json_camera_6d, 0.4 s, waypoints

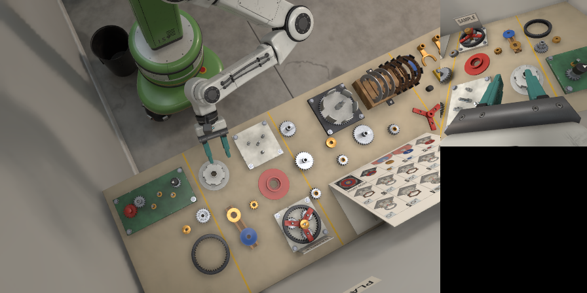R -3 30 988, 26 88 40, -94 33 -9, 48. Camera 1073, 1 -22 -98
{"arm": {"position": [-0.003, 0.030, 0.988], "rotation": [0.210, 0.352, -0.912, -0.941, 0.325, -0.091], "gripper": 0.048}}

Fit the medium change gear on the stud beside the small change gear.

{"arm": {"position": [0.138, -0.041, 1.014], "rotation": [0.392, 0.260, -0.882, -0.765, 0.625, -0.156], "gripper": 0.048}}
